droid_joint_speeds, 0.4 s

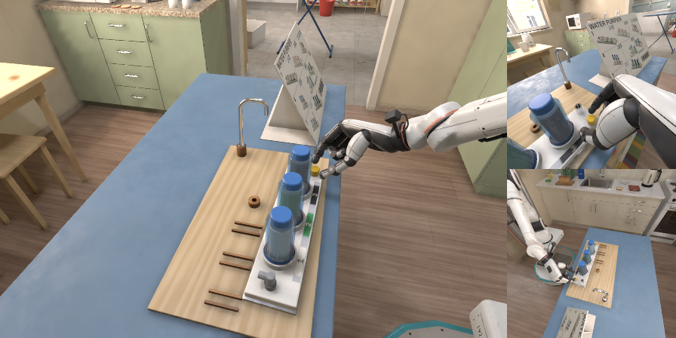R joints 49 6 129 96 26 -72, 547 -330 85, 60 30 -74, 46 -89 1, 21, tips 22 37 176, 21 96 178, 9 62 105, -14 57 94, -31 56 84. Torso joints 366. Base. Camera 543 294 606, 22 -72 -66, -96 -28 -2

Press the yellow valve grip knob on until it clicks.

[-0.01, 0.01, -0.01, 0.00, -0.01, 0.01, 0.97, -0.001, 0.029, 0.002, 0.001, -0.024, 0.001, 0.000, 0.000, 0.000, 0.000, 0.000, 0.000, 0.000, 0.000, 0.000, 0.000, 0.000, 0.000, 0.000]
